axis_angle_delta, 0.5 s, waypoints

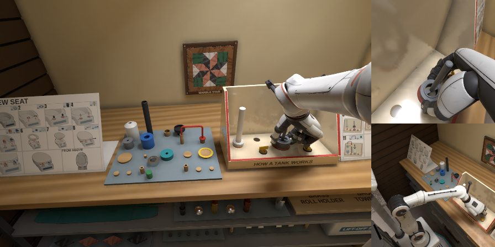R 554 -151 64, 27 18 -94, 24 -97 -11, 52, tips 21 31 176, 34 103 178, 9 105 178, -14 57 88, -30 56 79. Base. Camera -14 215 531, 84 1 -54, -2 -100 -5

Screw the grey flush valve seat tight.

position: 0.1 0.2 0.0; rotation: -0.01 0.01 -1.00 47.6; gripper: 3.7; thumb: 0.1 1.1 -0.2; index: -0.1 -0.8 -0.1; middle: 0.0 -0.6 -0.1; ring: -0.1 0.2 -0.7; little: 0.0 0.2 -0.6
base: 0.0 0.0 0.0
